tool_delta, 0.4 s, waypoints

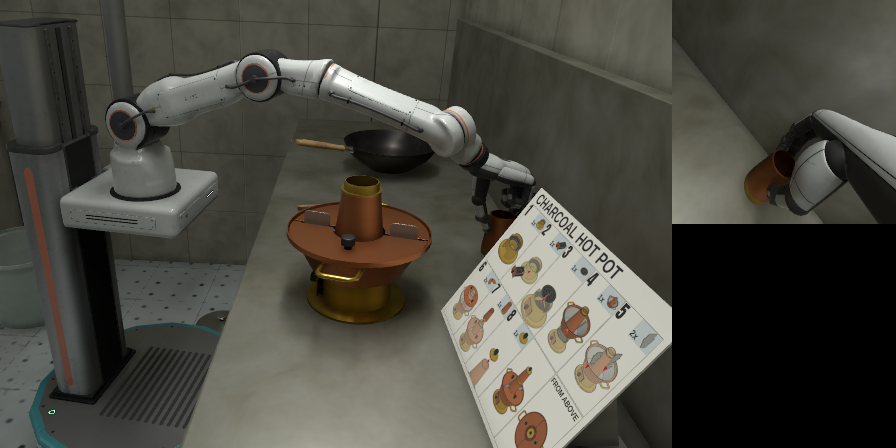R 406 501 1173, 19 98 7, 91 -20 35, 54, tips 21 28 177, 34 104 178, 9 104 178, -14 58 83, -30 59 75. Base. Camera 593, 2 41 91, 100 -4 0

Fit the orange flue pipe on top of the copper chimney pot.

R493481431500500500485t502522496i499488498m500489497r499502497l500501498
